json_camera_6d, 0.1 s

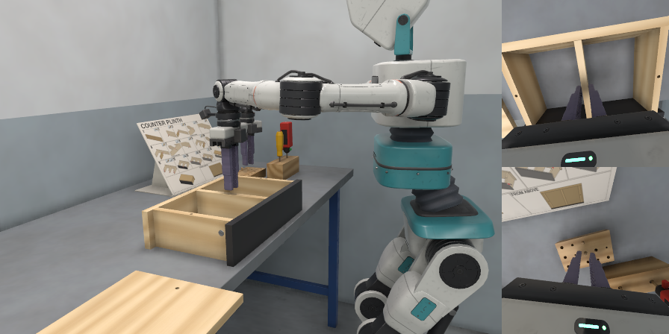R -12 -22 1703, 3 98 22, 75 -17 64, 20. L -55 49 1153, 3 98 22, 46 -21 87, 18. Base. Camera 420, -3 -98 -21
{"right": {"position": [-0.012, -0.022, 1.703], "rotation": [-0.661, -0.142, 0.737, 0.750, -0.168, 0.640], "gripper": 0.020}, "left": {"position": [-0.055, 0.049, 1.153], "rotation": [-0.889, -0.073, 0.452, 0.457, -0.205, 0.866], "gripper": 0.018}, "base": [0.000, 0.000, 0.000]}

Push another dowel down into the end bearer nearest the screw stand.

{"right": {"position": [-0.011, -0.009, 1.706], "rotation": [-0.662, -0.143, 0.736, 0.749, -0.167, 0.641], "gripper": 0.020}, "left": {"position": [-0.055, 0.049, 1.152], "rotation": [-0.889, -0.073, 0.452, 0.457, -0.205, 0.866], "gripper": 0.018}, "base": [0.000, 0.000, 0.000]}
